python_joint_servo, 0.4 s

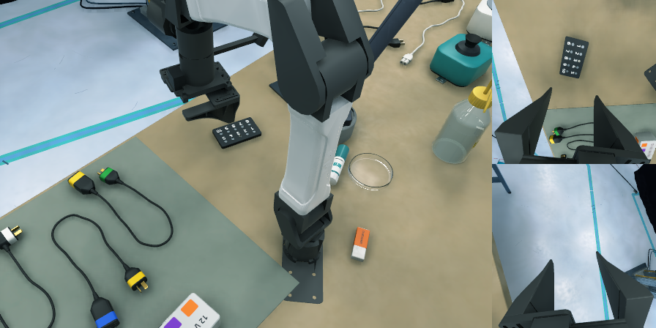R joints -25 -44 149 40 69 115, 311 -309 971, 64 9 -77, 59 -71 40, 75. L joints 44 2 104 72 89 77, 229 73 963, 1 -3 -100, -54 84 -3, 74. Camera 144 652 1506, 4 -63 -78, -100 -9 2
right.servo_j([-0.432, -0.761, 2.597, 0.693, 1.212, 2.008])
right.gripper.move(0.075)
left.servo_j([0.767, 0.041, 1.817, 1.257, 1.554, 1.342])
left.gripper.move(0.074)

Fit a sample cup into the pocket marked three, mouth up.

finish()
